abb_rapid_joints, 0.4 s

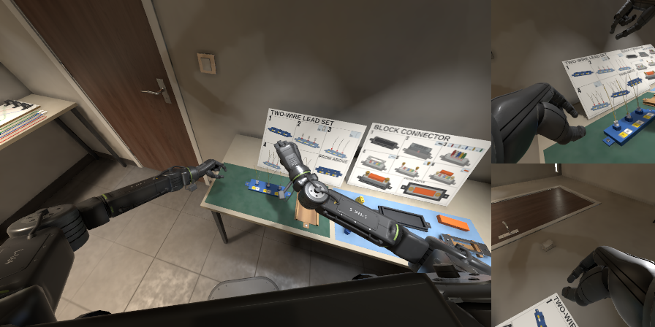R joints 11 51 -41 125 -54 -37 77, 523 -165 280, 88 4 -46, 42 37 83, 2, tips 12 29 104, 13 50 105, 5 37 63, -8 34 55, -18 33 50. L joints 53 39 -86 80 -4 17 93, 548 41 132, 3 -69 -73, -73 48 -48, 8, tips 13 -24 105, 13 -54 105, 5 -37 62, -8 -34 55, -18 -33 50. Torso joints 831. Base. Camera 130 -9 696, 63 -7 -77, -11 -99 0
T_ROB_R: MoveAbsJ [10.8,50.8,-41.2,124.8,-53.9,-37.0,76.5], vmax, fine, tool0;
T_ROB_R: g_MoveTo 2.1;
T_ROB_R: Set_thumb [12.4,28.7,104.3];
T_ROB_R: Set_index [13.3,50.1,105.3];
T_ROB_R: Set_middle [5.2,36.8,62.5];
T_ROB_R: Set_ring [-8.5,33.8,55.3];
T_ROB_R: Set_little [-17.6,33.2,49.6];
T_ROB_L: MoveAbsJ [53.0,39.3,-86.2,79.7,-3.7,16.8,92.6], vmax, fine, tool0;
T_ROB_L: g_MoveTo 8.4;
T_ROB_L: Set_thumb [12.6,-24.2,104.8];
T_ROB_L: Set_index [12.9,-53.5,105.3];
T_ROB_L: Set_middle [5.2,-36.9,62.2];
T_ROB_L: Set_ring [-8.3,-34.2,55.4];
T_ROB_L: Set_little [-17.8,-33.0,50.0];
Set_torso [830.9];
Set_base [0.0,0.0,0.0];

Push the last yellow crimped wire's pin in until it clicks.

T_ROB_R: MoveAbsJ [22.1,53.1,-57.0,125.0,-43.9,-37.9,41.9], vmax, fine, tool0;
T_ROB_R: Set_thumb [12.3,28.9,104.7];
T_ROB_R: Set_index [13.2,50.5,105.4];
T_ROB_R: Set_middle [5.2,36.7,62.5];
T_ROB_R: Set_ring [-8.6,34.5,55.3];
T_ROB_R: Set_little [-17.4,33.2,49.3];
T_ROB_L: g_MoveTo 8.6;
T_ROB_L: Set_thumb [13.3,-24.4,104.9];
T_ROB_L: Set_index [12.7,-53.9,105.3];
T_ROB_L: Set_middle [5.0,-36.4,61.3];
T_ROB_L: Set_little [-17.7,-33.1,49.6];
Set_base [0.0,-0.1,0.0];
